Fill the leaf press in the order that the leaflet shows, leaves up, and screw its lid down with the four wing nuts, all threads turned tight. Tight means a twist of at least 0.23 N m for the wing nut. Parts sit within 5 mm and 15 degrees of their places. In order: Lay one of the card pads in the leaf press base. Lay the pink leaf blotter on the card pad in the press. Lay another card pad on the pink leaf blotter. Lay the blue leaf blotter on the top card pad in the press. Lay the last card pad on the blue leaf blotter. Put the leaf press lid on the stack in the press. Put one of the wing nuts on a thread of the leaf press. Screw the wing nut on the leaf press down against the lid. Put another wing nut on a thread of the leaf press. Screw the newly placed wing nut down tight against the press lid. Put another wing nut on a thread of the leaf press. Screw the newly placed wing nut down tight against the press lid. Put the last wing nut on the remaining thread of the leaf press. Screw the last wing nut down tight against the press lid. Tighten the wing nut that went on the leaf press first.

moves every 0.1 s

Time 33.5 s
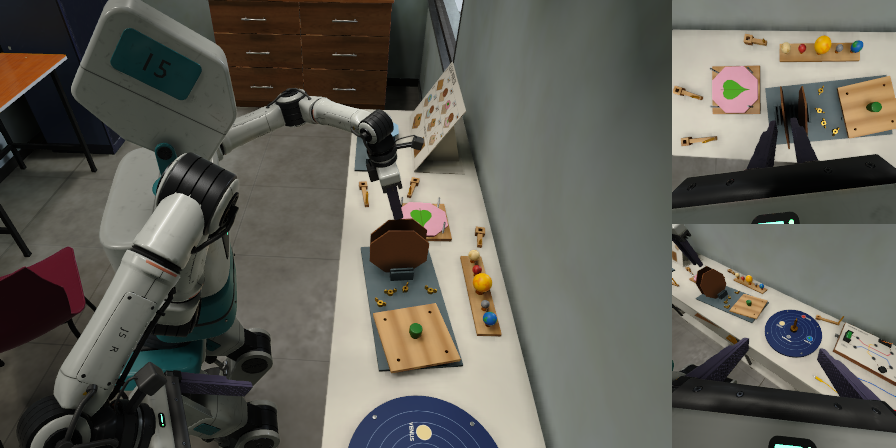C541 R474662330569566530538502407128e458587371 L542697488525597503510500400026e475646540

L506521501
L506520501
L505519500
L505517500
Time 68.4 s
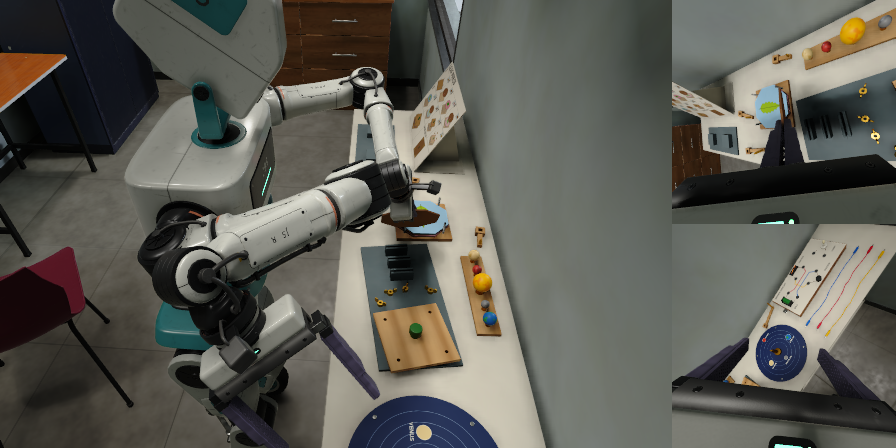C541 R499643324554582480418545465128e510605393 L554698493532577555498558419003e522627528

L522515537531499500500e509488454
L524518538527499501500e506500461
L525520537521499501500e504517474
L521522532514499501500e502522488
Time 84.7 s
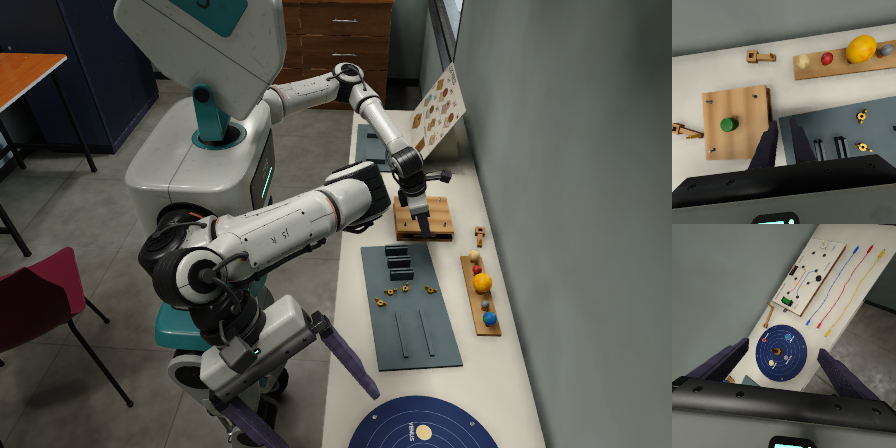C541 R499643324554582480418545465128e510605393 L566722495528595511498512401023e511635551

L499509447499517513500
L499510448498517513500
L499512448498517512500
L499513450497517511500
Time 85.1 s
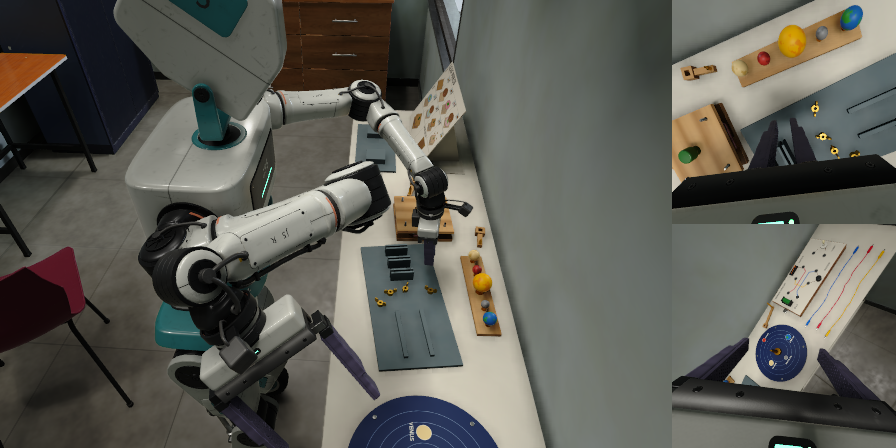C541 R499643324554582480418545465128e510605393 L565726472510599504471507405023e521639531

L499512459497514509500
L500508471497510506500
L500505485498506503500
L501501495
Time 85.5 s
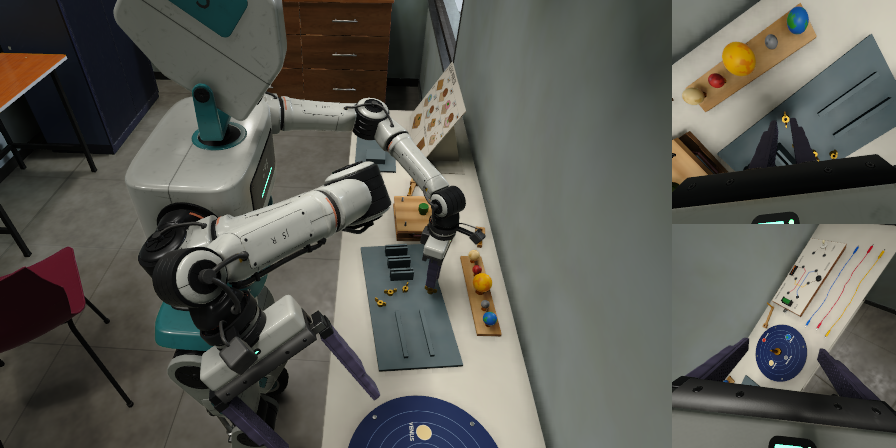C541 R500643324554582480418545465128e510605393 L565730458500600500455500411023e524644518

hold
L500500500
hold
hold
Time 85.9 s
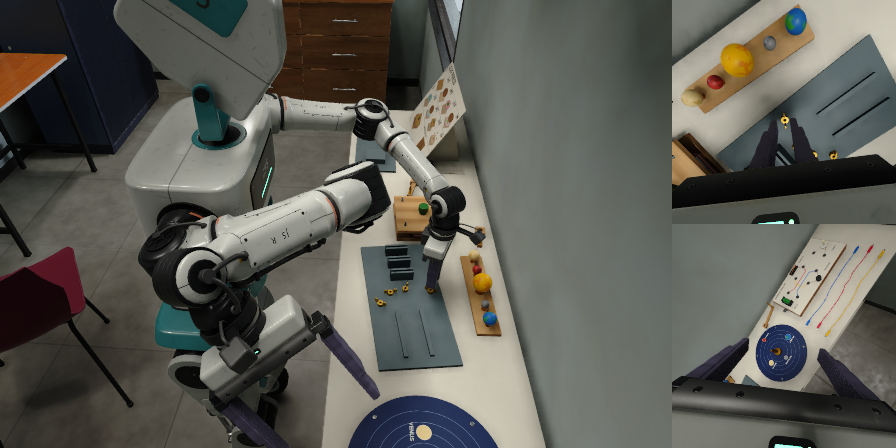C541 R499643324554582480418545465128e510605393 L565730458500600500455500411023e524644518

L500508500500502500500
L500517500500503500500
L500520500
L500517500
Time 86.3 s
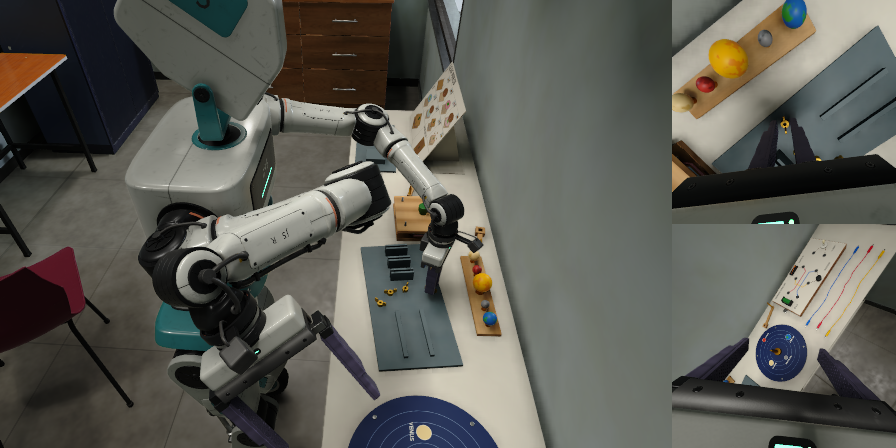C541 R500643324554582480418545465128e510605393 L565737458500600500453500412023e523647517

L500511500
L500504500
L500501500
hold
hold
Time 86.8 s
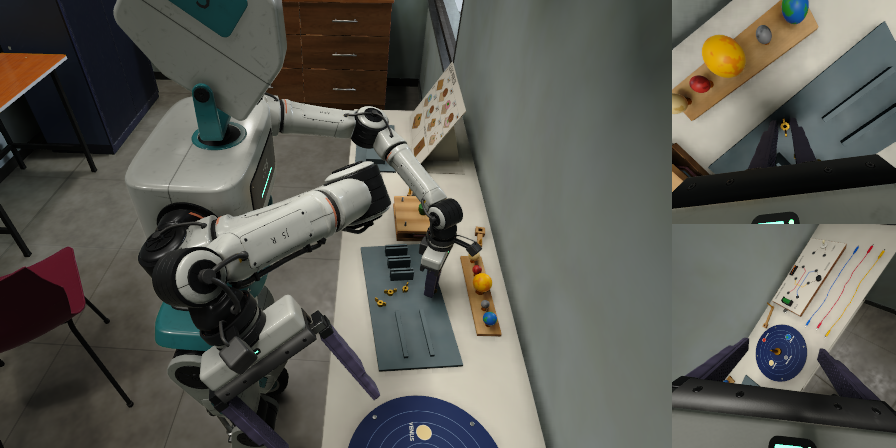C541 R499643324554582480418545465128e510605393 L565739458500600500453500412023e523648517

hold
L500500500500500500477
hold
hold
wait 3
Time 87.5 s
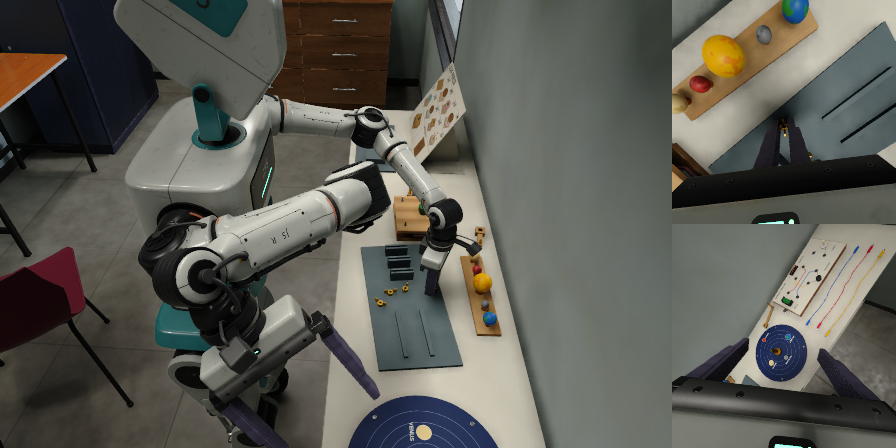C541 R499643324554582480418545465128e510605393 L565739458500600500453500412015e523648517

L500494500
L500484500
L502478508500493500500e502484508
L505479522501480500500e500484516
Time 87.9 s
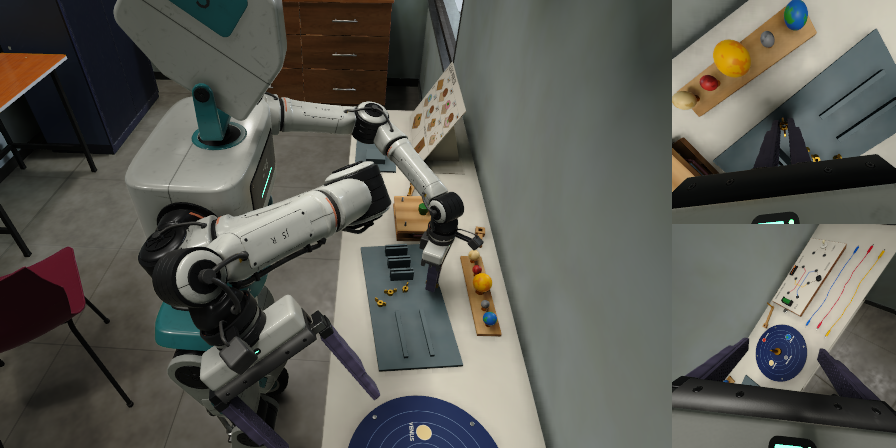C541 R500643324554582480418545465128e510605393 L565734458500600499454500411015e523645519

L509482535500468500500
L511485545500458501500
L513487550500453501500
L513488552500451500500
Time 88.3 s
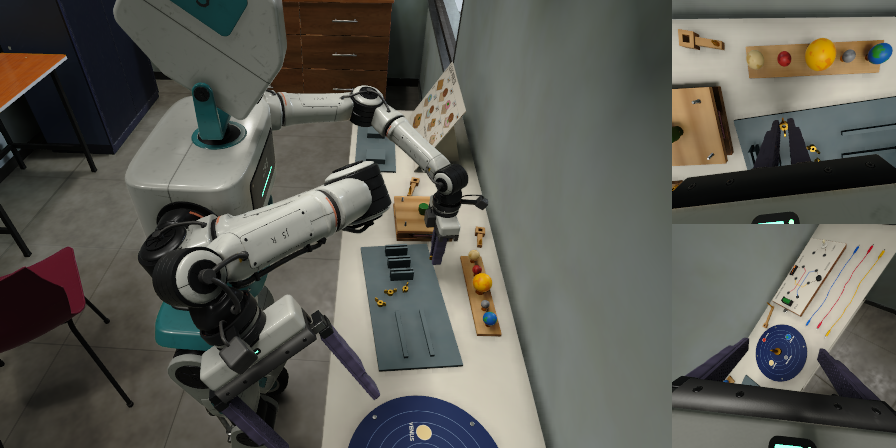C541 R500643324554582480418545465128e510605393 L570726478500600500515500401015e521640532

L513489552500451500500
L513491552501451500500
L514493552501451500500
L514493552501450500500
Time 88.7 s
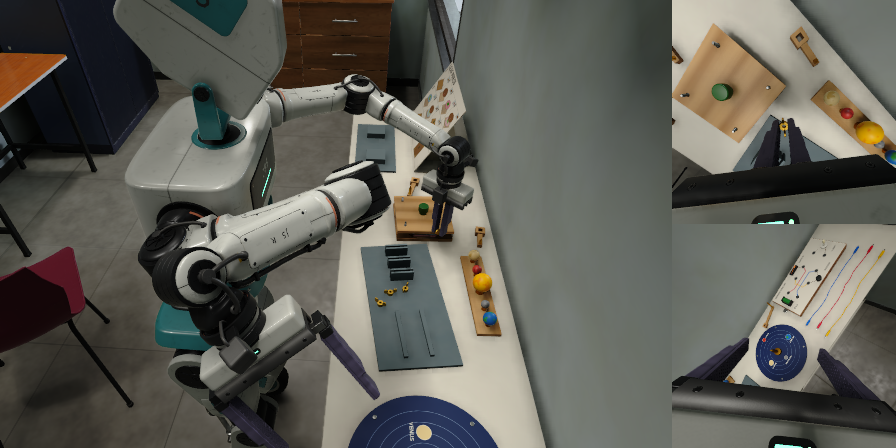C541 R499643324554582480418546465128e510605393 L576722501500600500578500438015e516638543

L513494553500450500500
L513496553500450500500
L513498553501450500500
L514499552501451500500
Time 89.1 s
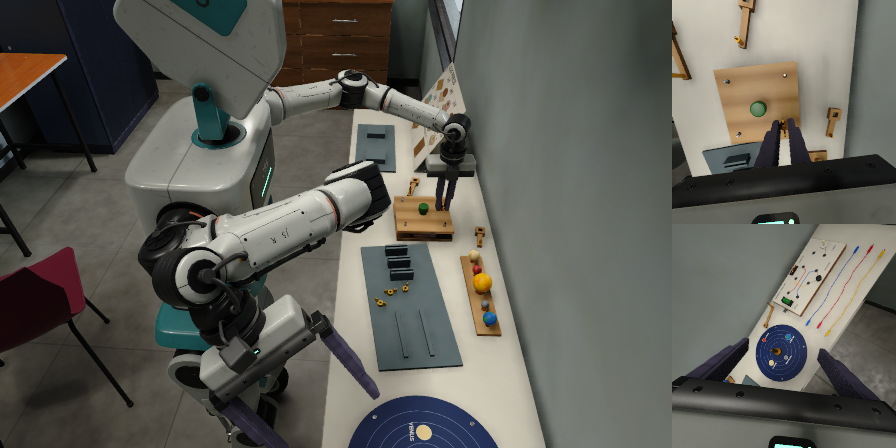C541 R499643324554582480418546465128e510605393 L582720524500600500599500510015e512638549

L512500547501456500500
L509501537501464500500
L506501524501477499500
L503500510501490499500
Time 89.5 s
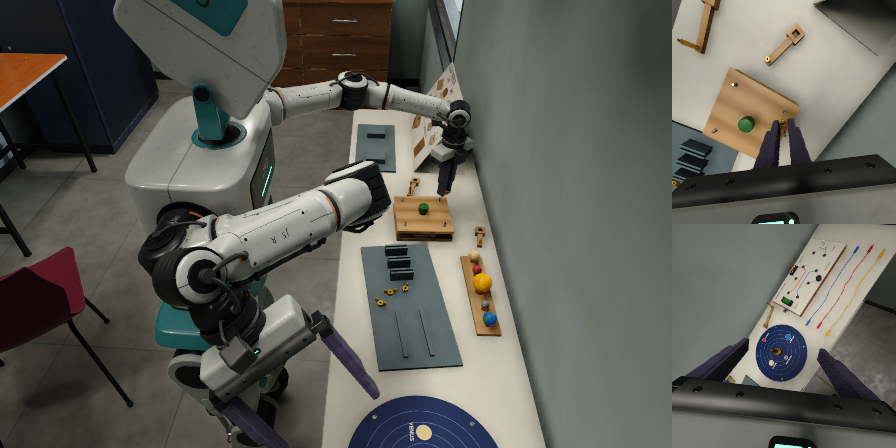C541 R500643324554582480418546465128e510605393 L586720541500600500580500560015e512639549

hold
L500500500
hold
hold
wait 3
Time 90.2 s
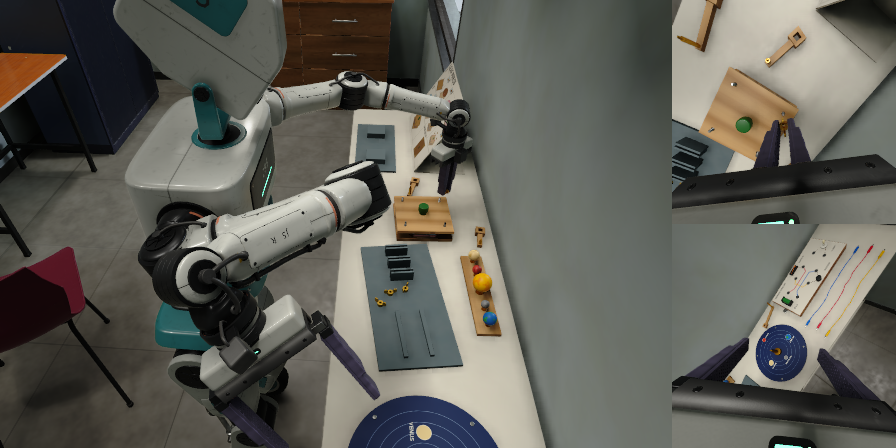C541 R499643324554582480418545465128e510605393 L586720542500600500578500562015e512639549

hold
L499506503
L498512507
L498514507
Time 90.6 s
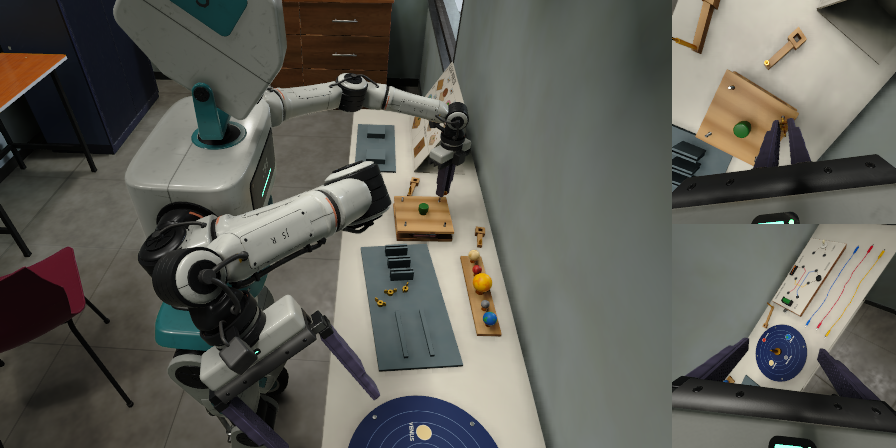C541 R500643324554582480418545465128e510605393 L585724543500600500578500562015e512640549

L499511505
L499508502
L500506500
L500505499
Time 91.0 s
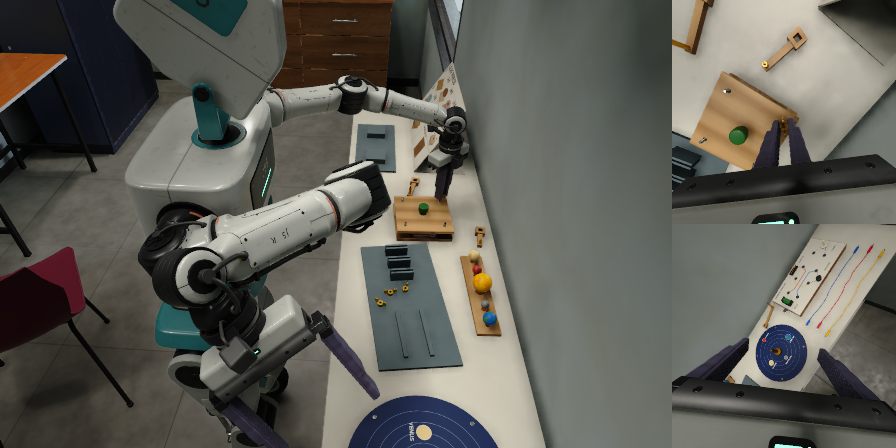C541 R499643324554582480418545465128e510605393 L585727544500600500578500562015e512642549

L500505500
L500505500
hold
hold
L500502500
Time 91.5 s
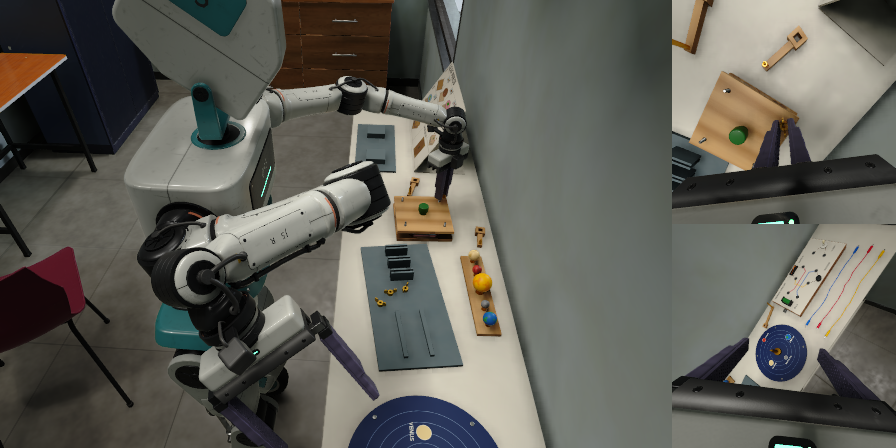C541 R499643324554582480418546465128e510605393 L585727544500600500578500562015e512642548

L500499500
L499498499
L498498498
L498499498
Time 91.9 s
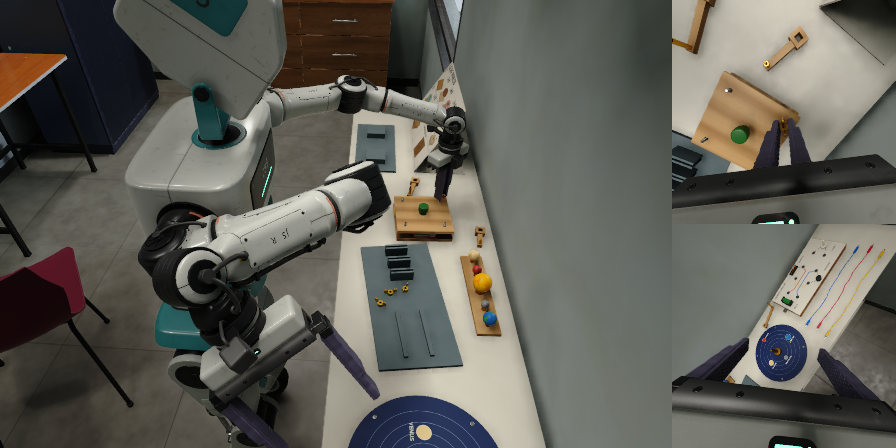C541 R499643324554582480418545465128e510605393 L585726544500600500579500562015e511642549

L499501500
L500502500
L500503500
L500504500
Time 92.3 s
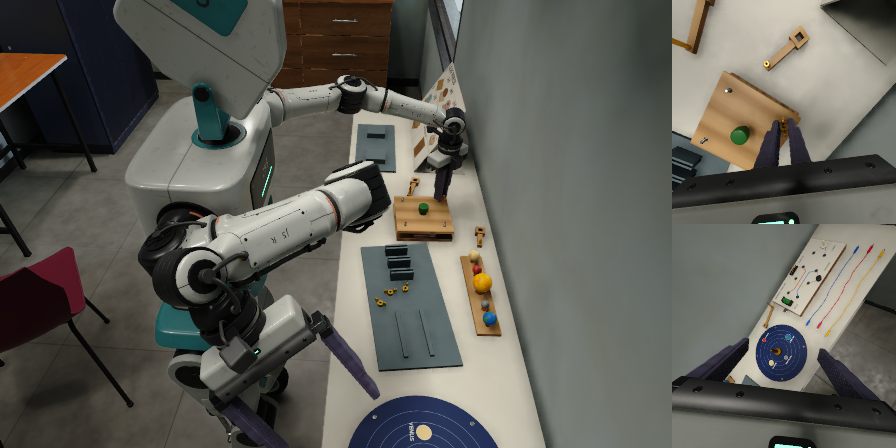C541 R499643324554582480418545465128e510605393 L584727544500600500578500562015e511642549

L500505500
L500504500
hold
hold
hold
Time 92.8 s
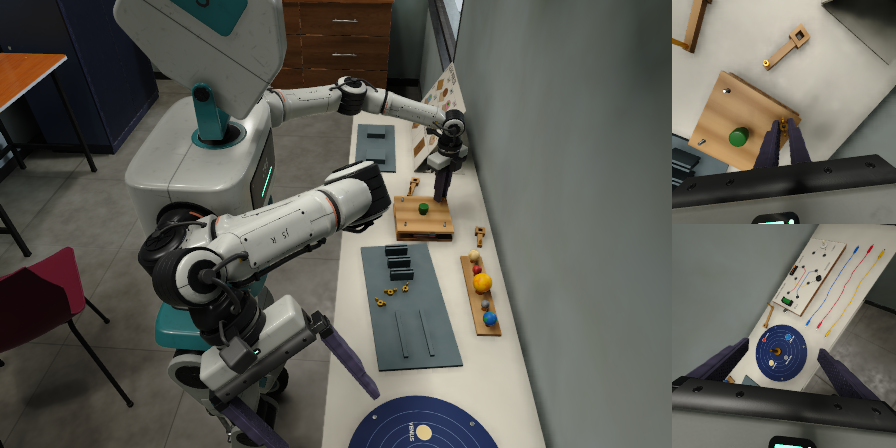C541 R499643324554582480418545465128e510605393 L584729544500600500578500562015e511643549

L500503500
L500505500500503500500
L500504499500515500500
L500503499500529500500e501498499
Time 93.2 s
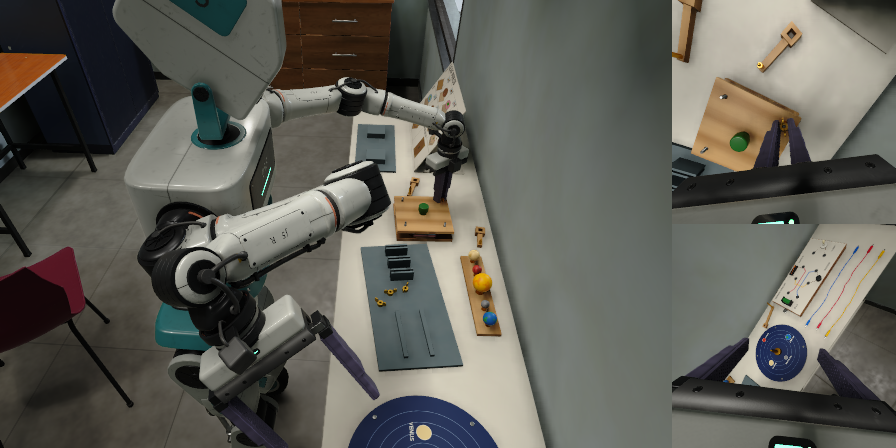C541 R499643324554582480418546465128e510605393 L584729544500600500584500554015e512644549

L500503499500543500500
L500503499500553501500
L499503499500557501500
L499503499500557500500
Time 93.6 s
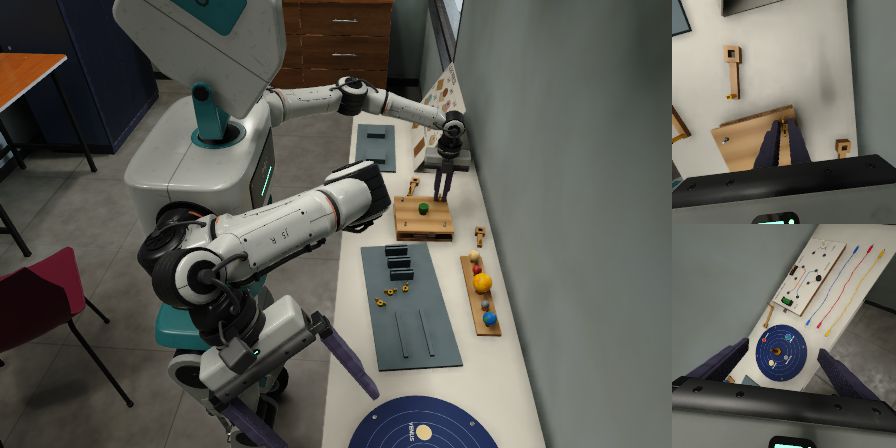C541 R499643324554582480418546465128e510605393 L584729544500600501599500484015e512643548

L499503499499557500500
L499503499499558501500
L499503499500558501500
L499503499500558500500
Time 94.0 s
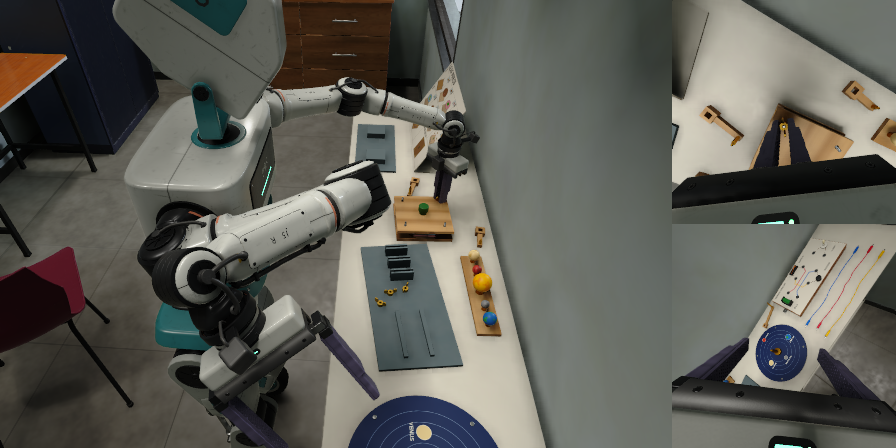C541 R499643324554582480418546465128e510605393 L584730544500600500542500409015e512643549

L499503499500558500500
L498503500500557501500
L498503500500557501500
L498503500500558501500
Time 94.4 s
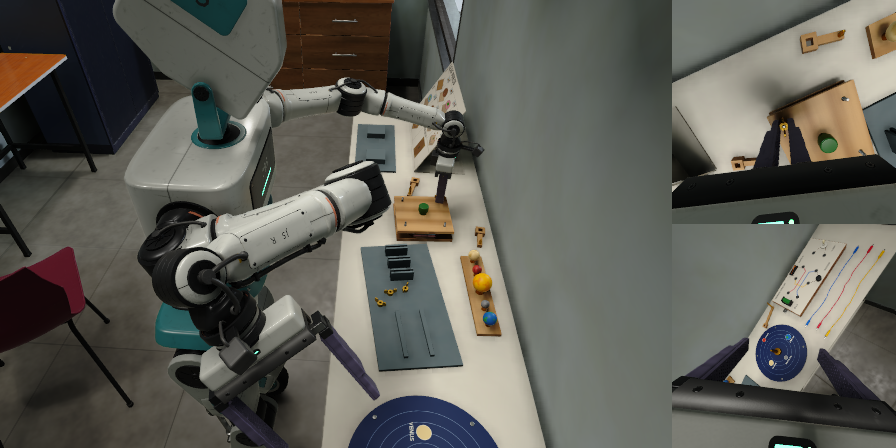C541 R499643324554582480418546465128e510605393 L584730544501600500469500405015e511644549

L499503500500558501500
L499503500500558501500
L499503500500558501500
L499503501500557501500
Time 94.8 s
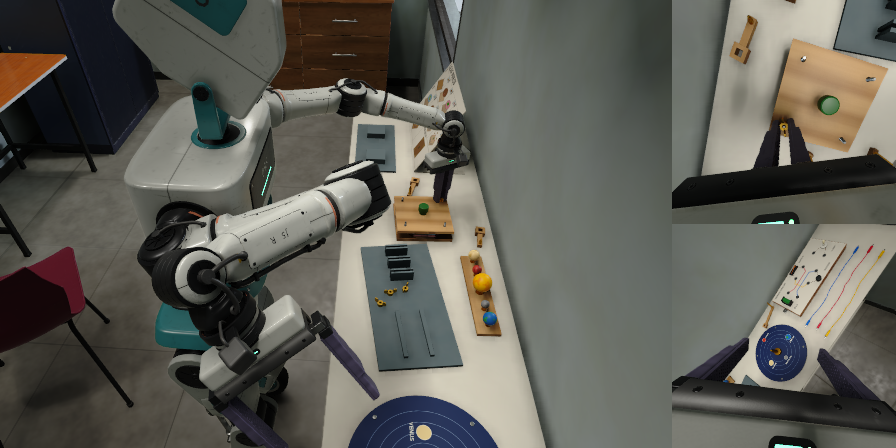C541 R499643324554582480418546465128e510605393 L584730544500600500404500473015e511644549

L499503501500557500500
L499503501500558500500
L499503501500558501500
L499503501501558501500
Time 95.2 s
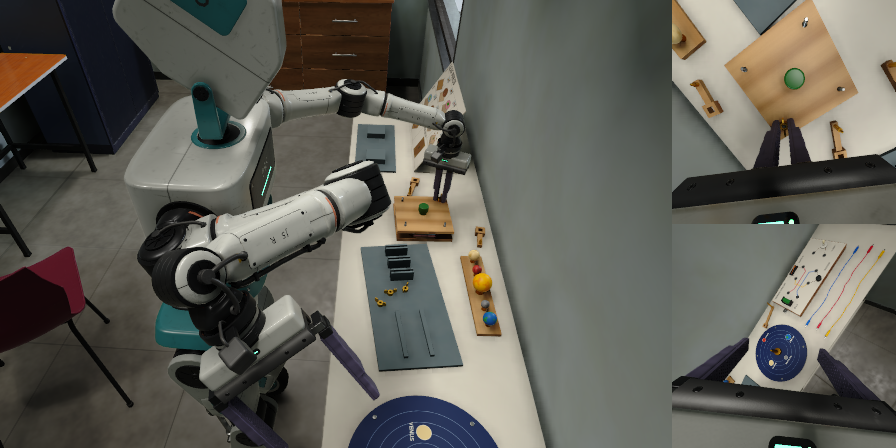C541 R499643324554582480418546465128e510605393 L584730544500600499411500546015e511645549

L500503501501557500500
L500503501500556500500
L500503501500548500500
L500503500500537500500
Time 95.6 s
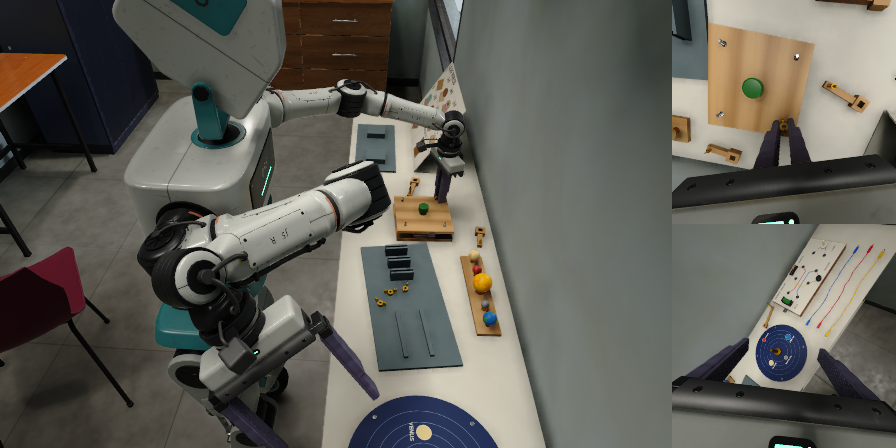C541 R499643324554582480418546465128e510605393 L584730544500600500472500596015e511645549

L500503500500521500500
hold
hold
L500503500500501500528
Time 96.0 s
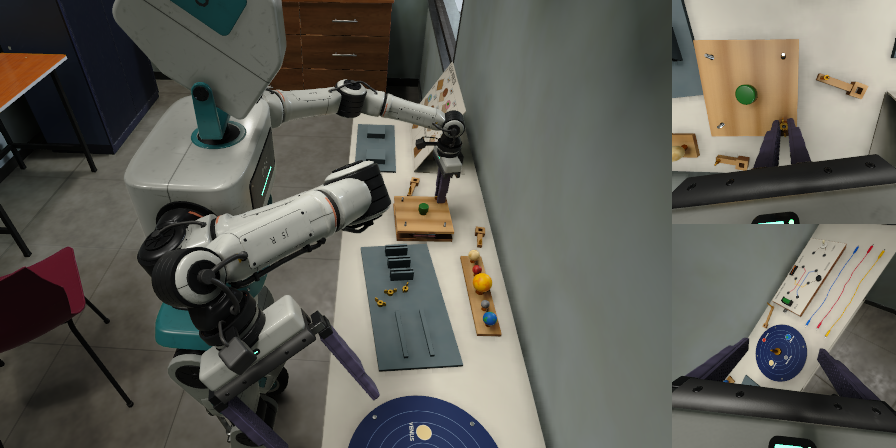C541 R499643324554582480418546465128e510605393 L584730544500600500490500599015e511645549

hold
hold
hold
hold
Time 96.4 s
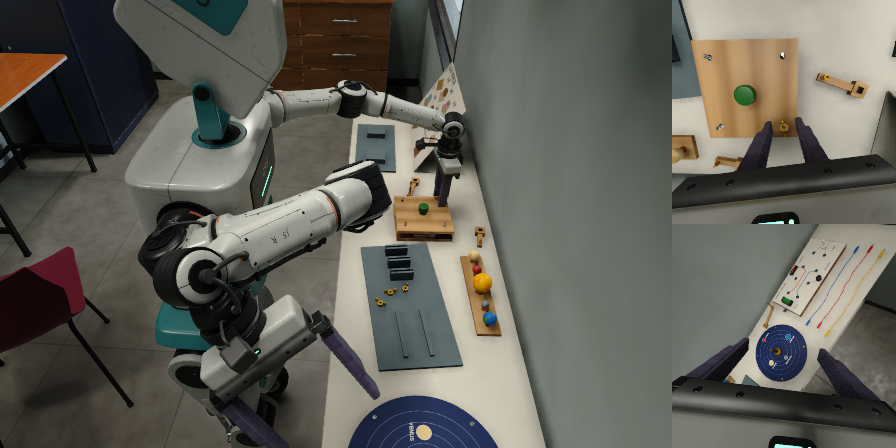C541 R500643324554582480418545465128e510605393 L584731544500600500491500600043e511645549

hold
L500499500500497500500
L500500500500486500500
L500500500500473500500e501496500
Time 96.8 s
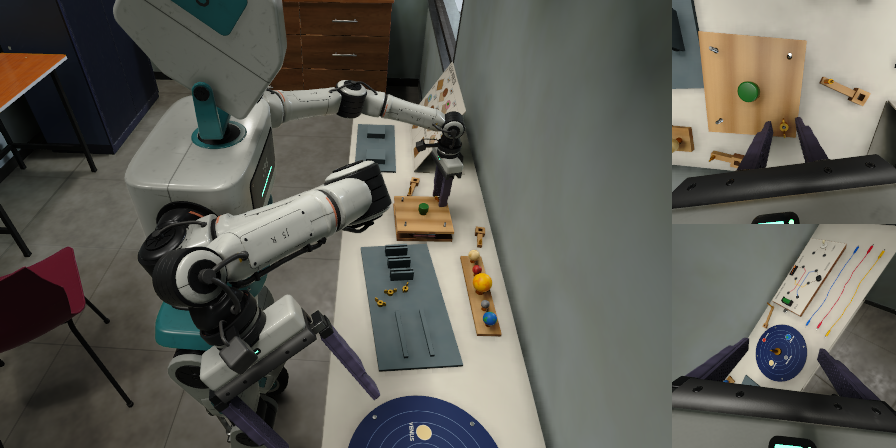C541 R500643324554582480418545465128e510605393 L584731544500600500476500597043e511645549

L500499500500460500500
L500498500500450500500
L500499500500447500500
L500499500500446500500
